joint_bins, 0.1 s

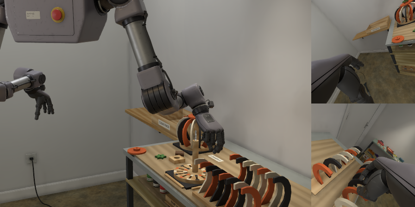R joints -16 22 98 -6 -106 131, 231 -494 215, -1 -1 -100, -64 -77 1, 16, tips 16 32 124, 22 64 125, 5 63 125, -11 40 66, -27 38 59. L joints -20 14 117 9 -59 7, 372 325 260, 0 0 -100, -100 0 0, 96, tips 15 12 123, 26 -105 124, 5 -106 125, -16 -106 122, -40 -102 103. Torso joints 789. Base. Camera -1172 -693 697, 93 28 -21, 29 -96 0

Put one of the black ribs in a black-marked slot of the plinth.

121 134 126 136 133 136 49 128 128 128 128 128 128 128 128 128 128 128 128 128 128 128 128 128 128 128 128 128 255 128 128 128 128 128 128 128 128 128 128 128 128 128 128 128 128 128 128 128
